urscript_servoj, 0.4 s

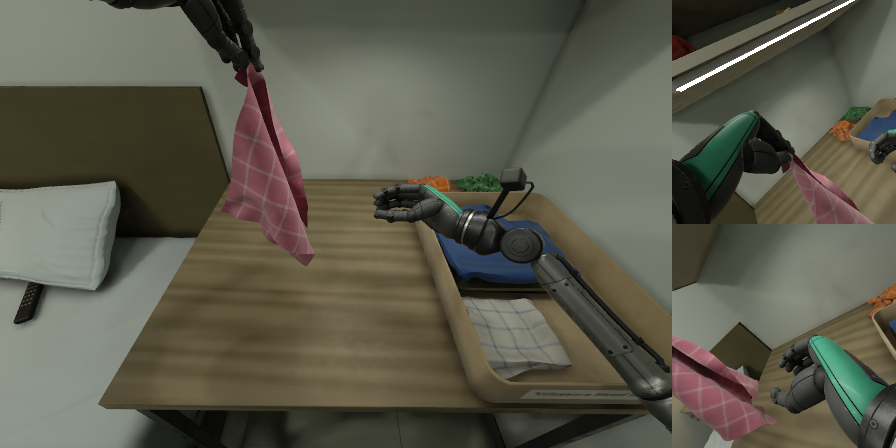R joints 22 41 -17 114 79 -33 52, 542 -84 997, 9 98 -18, 100 -9 0, 33, tips 15 23 124, 21 71 125, 4 71 125, -12 72 122, -28 74 110. L joints 82 44 -33 108 69 -74 27, 557 113 1221, 34 -36 -87, -80 38 -46, 0, tips 13 -44 124, 22 -48 125, 5 -49 127, -13 -47 122, -27 -49 109. Torso joints 225. Base. Head 0 32. Camera 154 0 1284, 76 0 -65, 0 -100 0
servoj([0.3908, 0.7105, -0.3001, 1.9814, 1.3787, -0.5740, 0.9112]) # right
rq_move(167) # right
set_thumb([0.015, 0.023, 0.124]) # right
set_index([0.021, 0.071, 0.125]) # right
set_middle([0.004, 0.071, 0.125]) # right
set_ring([-0.012, 0.072, 0.122]) # right
set_little([-0.028, 0.074, 0.110]) # right
servoj([1.4273, 0.7651, -0.5790, 1.8833, 1.1960, -1.2963, 0.4745]) # left
rq_move(255) # left
set_thumb([0.013, -0.044, 0.124]) # left
set_index([0.022, -0.048, 0.125]) # left
set_middle([0.005, -0.049, 0.127]) # left
set_ring([-0.013, -0.047, 0.122]) # left
set_little([-0.027, -0.049, 0.109]) # left
set_torso([0.225])
set_base([0.000, 0.000, 0.0000])
set_head([-0.0003, 0.5606])

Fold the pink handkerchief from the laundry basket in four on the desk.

servoj([0.3933, 0.7118, -0.3013, 1.9820, 1.3783, -0.5747, 0.9134]) # right
rq_move(166) # right
set_index([0.021, 0.070, 0.125]) # right
set_ring([-0.012, 0.071, 0.122]) # right
servoj([1.4288, 0.7644, -0.5792, 1.8830, 1.1961, -1.2973, 0.4745]) # left
set_thumb([0.020, -0.080, 0.103]) # left
set_index([0.018, -0.027, 0.114]) # left
set_middle([0.005, -0.036, 0.119]) # left
set_little([-0.027, -0.050, 0.109]) # left
set_base([0.000, 0.000, -0.0002])
set_head([-0.0003, 0.5616])
